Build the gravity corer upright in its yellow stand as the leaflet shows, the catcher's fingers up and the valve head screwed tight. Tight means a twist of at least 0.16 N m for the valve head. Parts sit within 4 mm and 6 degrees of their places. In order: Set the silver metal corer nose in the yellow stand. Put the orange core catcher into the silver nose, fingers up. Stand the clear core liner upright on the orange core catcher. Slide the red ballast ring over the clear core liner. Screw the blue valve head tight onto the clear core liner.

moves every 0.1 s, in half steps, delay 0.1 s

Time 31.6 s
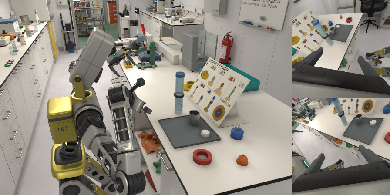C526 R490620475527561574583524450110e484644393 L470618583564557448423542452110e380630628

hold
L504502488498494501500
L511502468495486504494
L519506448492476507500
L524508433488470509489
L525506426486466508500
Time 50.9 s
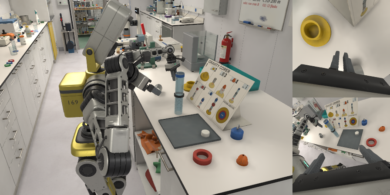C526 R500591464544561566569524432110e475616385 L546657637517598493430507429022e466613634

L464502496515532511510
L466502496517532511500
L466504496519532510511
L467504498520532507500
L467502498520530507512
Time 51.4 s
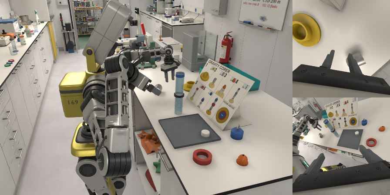C526 R500591464544561566569524432110e475616385 L537658635507600506412509454043e461612636

L467502498520530507500
L467502498521532505511
L469500497521532505500
L469500497519530506511
L470502499520530507500
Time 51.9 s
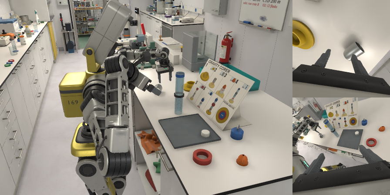C526 R500591464544561566569524432110e475616385 L529658635506597523402510483076e455611637

L470502499520530507511
L469500497519532506500
L471500496519530506509
L473500497519528506500
L476500498517524504503
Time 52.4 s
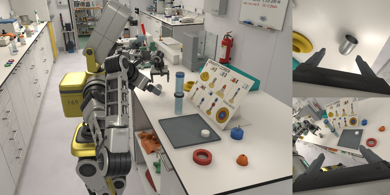C526 R500591464544561566569524432110e475616385 L520658634509592539401504513097e448610639

L482500498512518504500
L489500498508512503500
L496502500505506502500
hold
L500500500500500500500
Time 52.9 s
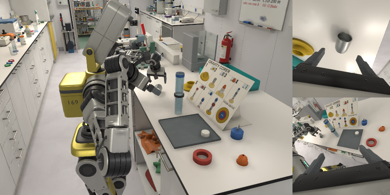C526 R500591464544561566569524432110e475616385 L517658633512588546403500525100e445609639

hold
hold
L499522503
L500544504
L498556507
L500552504
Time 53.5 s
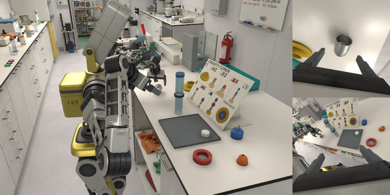C526 R500591464544561566569524432110e475616385 L517666634512588546403500525100e445610639

L499546503
L500540500
L500534500
L500528500500502500500
L500516500
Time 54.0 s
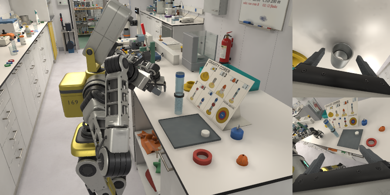C526 R500591464544561566569524432110e475616385 L517676635512588546403500525100e446612639

hold
hold
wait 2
L500500500500500500460
L500500500500500500460
L500500500500500500460
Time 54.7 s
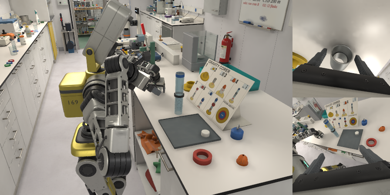C526 R500591464544561566569524432110e475616385 L517677635512588546403500526060e446612639

L500500500500500500460
L500500500500500500490
L500500500500500500490
L500484500500500500490
L500456500
L504422500499498498500
L506396498497494497500
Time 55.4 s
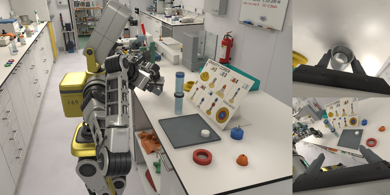C526 R501591464544561566569524432110e475616385 L517674635512588545403500526057e445611639

L509410501492486497500
L516450502485478495500
L523484504479472495500
L525496503478470493500
L524498502477470491500
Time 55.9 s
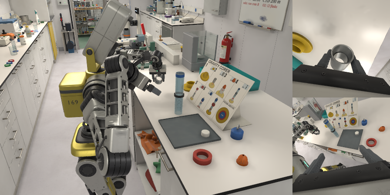C526 R500591464544561566569524432110e475616385 L521657635508594534400506508057e448610639

L524496502479470491500
L524496502480470493500e515498499
L525496503478470493500e516496498
L525498503478470493500
L522498502478470493500
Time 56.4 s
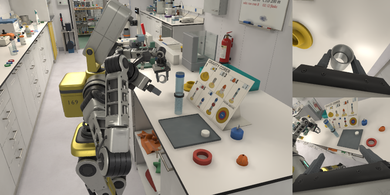C526 R500591464544561566569524432110e475616385 L527657636508598518403511481057e452610638

L524496502478470493500
L526494501478470493500
L527496503478470493500
L525496503477470491500
L527496503479470489500
